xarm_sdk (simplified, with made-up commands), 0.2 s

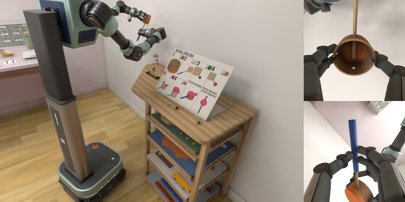R 648 -32 1231, 19 97 -16, -74 25 62, 6, tips 0 -10 145, 12 12 146, -12 13 146. L 729 -17 1337, 33 -88 -34, 71 47 -53, 64, tips 0 41 145, 12 -40 147, -12 -41 146. Base. Camera -586 -1039 1544, 70 50 -52, 59 -81 3
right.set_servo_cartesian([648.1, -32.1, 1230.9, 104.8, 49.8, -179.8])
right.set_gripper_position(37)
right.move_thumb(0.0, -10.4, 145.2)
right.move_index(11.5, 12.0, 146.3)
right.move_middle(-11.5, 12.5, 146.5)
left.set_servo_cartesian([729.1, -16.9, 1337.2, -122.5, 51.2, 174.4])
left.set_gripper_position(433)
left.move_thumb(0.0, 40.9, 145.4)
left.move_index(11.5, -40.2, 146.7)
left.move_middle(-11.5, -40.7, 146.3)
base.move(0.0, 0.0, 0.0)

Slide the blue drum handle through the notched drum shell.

right.set_servo_cartesian([651.5, -31.7, 1237.2, 104.2, 50.1, -180.6])
right.set_gripper_position(0)
right.move_thumb(0.0, 18.1, 128.9)
right.move_index(11.5, -13.4, 132.5)
right.move_middle(-11.5, -14.3, 132.5)
left.set_servo_cartesian([720.0, -17.3, 1322.6, -122.9, 50.4, 173.6])
left.set_gripper_position(332)
left.move_thumb(0.0, 13.0, 139.4)
left.move_index(11.5, -18.5, 142.7)
left.move_middle(-11.5, -19.0, 142.4)
base.move(0.0, -0.1, 0.0)
